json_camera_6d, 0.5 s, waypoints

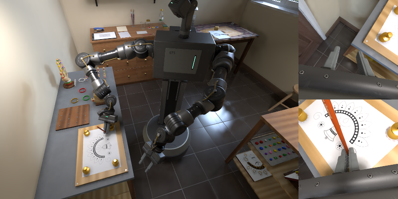R -282 211 981, -17 98 9, -97 -19 18, 5. L -25 341 771, -48 83 30, -62 -56 56, 42. Base. Camera 883, 1 -71 -70
{"right": {"position": [-0.282, 0.211, 0.981], "rotation": [-0.190, 0.057, -0.980, -0.966, -0.189, 0.176], "gripper": 0.005}, "left": {"position": [-0.025, 0.341, 0.771], "rotation": [-0.624, -0.085, -0.777, -0.616, -0.558, 0.556], "gripper": 0.042}, "base": [0.000, 0.000, 0.000]}

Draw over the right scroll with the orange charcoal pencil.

{"right": {"position": [-0.284, 0.227, 0.970], "rotation": [-0.190, 0.056, -0.980, -0.966, -0.189, 0.177], "gripper": 0.000}, "left": {"position": [-0.025, 0.341, 0.771], "rotation": [-0.624, -0.086, -0.777, -0.616, -0.558, 0.556], "gripper": 0.042}, "base": [0.000, 0.000, 0.000]}
